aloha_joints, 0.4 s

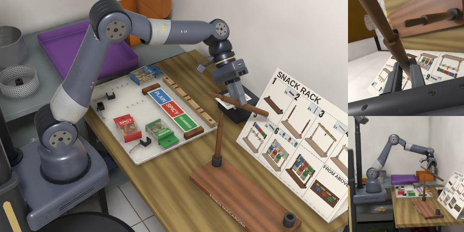R joints 19 38 67 -45 75 -4, 516 -320 260, -15 -67 -72, 0 73 -68, 17. Torso joints 451. Base. Camera -328 -943 1121, 50 55 -67, 74 -68 0
[0.335, 0.656, 1.161, -0.788, 1.312, -0.068, 0.15, 0.451, 0.000, 0.000, 0.000]

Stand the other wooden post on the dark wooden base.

[0.467, 0.737, 1.065, -0.849, 1.281, -0.454, 0.00, 0.451, 0.000, 0.000, 0.000]
